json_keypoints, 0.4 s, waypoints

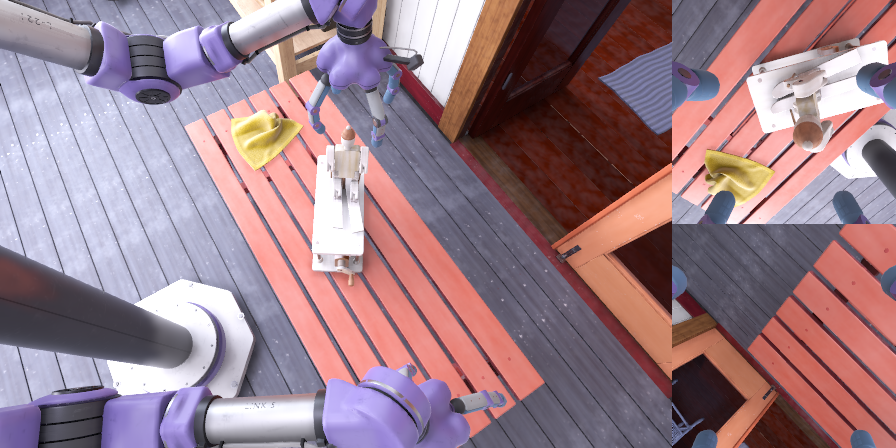R 753 -220 311, 44 -14 -89, -33 89 -31, 195, tips 0 -110 179, 109 0 179, 0 109 179, -110 0 179. L 624 382 396, 5 -8 -100, 46 -88 9, 149, tips 0 88 179, 81 0 179, 0 -81 179, -81 0 179. Camera 578 -162 1054, 0 40 -92, 100 -1 0
{"right": {"points": [700.2, -203.5, 417.7, 788.7, -316.4, 344.1, 717.1, -124.2, 278.3], "thumb": [0.0, -109.6, 178.9], "index": [109.5, 0.0, 179.0], "middle": [0.0, 109.4, 179.0], "ring": [-109.5, 0.0, 178.9]}, "left": {"points": [618.1, 390.9, 515.8, 662.8, 306.9, 403.9, 584.5, 456.3, 388.7], "thumb": [0.0, 88.2, 179.2], "index": [80.8, 0.0, 179.1], "middle": [0.0, -80.7, 179.1], "ring": [-80.7, 0.0, 179.1]}}

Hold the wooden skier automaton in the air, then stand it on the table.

{"right": {"points": [693.4, -209.0, 346.4, 815.1, -312.5, 324.3, 749.0, -141.7, 210.9], "index": [109.3, 0.0, 179.0], "ring": [-109.3, 0.0, 179.0]}, "left": {"points": [601.3, 381.2, 529.4, 652.0, 308.9, 420.8, 564.0, 420.9, 400.5], "thumb": [0.0, 73.8, 179.2], "index": [69.3, 0.0, 179.1], "middle": [0.0, -69.3, 179.1], "ring": [-69.3, 0.0, 179.1]}}
